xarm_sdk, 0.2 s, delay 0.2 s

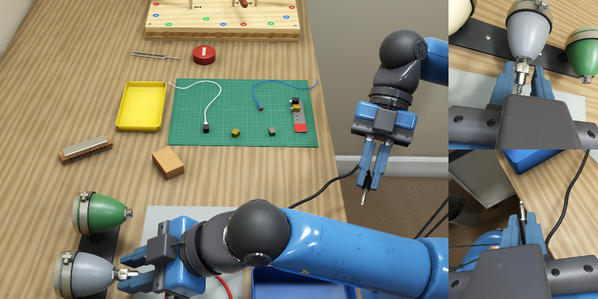R 333 -3 83, 30 70 -64, 92 -40 0, 11. L 706 150 73, 76 -17 -63, -5 -98 22, 27. Base. Camera 593 554 709, -3 -71 -70, -100 4 0
right.set_servo_cartesian([332.6, -3.1, 82.7, 179.9, -49.9, 66.7])
right.set_gripper_position(104)
left.set_servo_cartesian([705.6, 150.5, 73.3, 161.1, -48.4, 11.7])
left.set_gripper_position(244)
base.move(0.0, 0.0, 0.0)

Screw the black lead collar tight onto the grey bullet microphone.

right.set_servo_cartesian([332.4, -3.3, 82.8, 179.9, -49.9, 66.6])
right.set_gripper_position(0)
left.set_servo_cartesian([705.0, 149.5, 72.2, 112.7, -24.1, 41.7])
left.set_gripper_position(239)
base.move(-0.1, -0.1, 0.0)
